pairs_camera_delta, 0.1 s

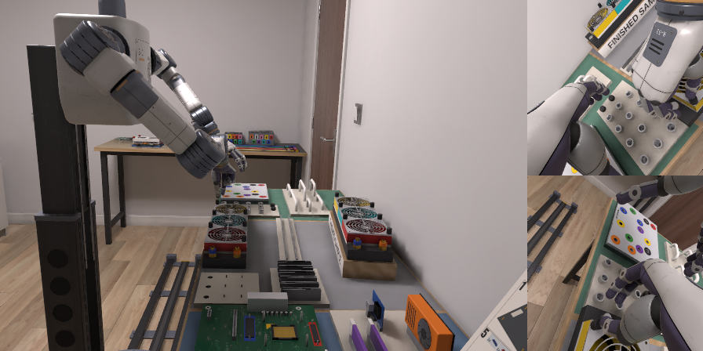R -164 64 1456, -4 97 22, 14 -22 97, 24, tips 15 28 124, 24 67 125, 6 67 125, -10 40 66, -21 39 59. L -153 -24 1537, -3 97 23, -95 -10 28, 96, tips 15 28 114, 21 -121 115, 4 -122 116, -13 -122 112, -28 -117 92. Base. Camera 1299, 3 -97 -22

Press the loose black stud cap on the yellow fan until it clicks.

R: position x=+0 y=-2 z=+0 rotation rx=+0.1 ry=+0.0 rz=+0.0 grip=+1 thumb thumb_x=+0 thumb_y=+0 thumb_z=+0 index index_x=+0 index_y=+0 index_z=+0 middle middle_x=+0 middle_y=+0 middle_z=+0 ring ring_x=+0 ring_y=+0 ring_z=+0 little little_x=+0 little_y=+0 little_z=+0 | L: position x=+0 y=+1 z=+0 thumb thumb_x=+0 thumb_y=+0 thumb_z=+0 middle middle_x=+0 middle_y=+0 middle_z=+0 ring ring_x=+0 ring_y=+1 ring_z=+0 little little_x=+0 little_y=-2 little_z=-1 | base forward=+0 left=+0 turn_left=+0.0
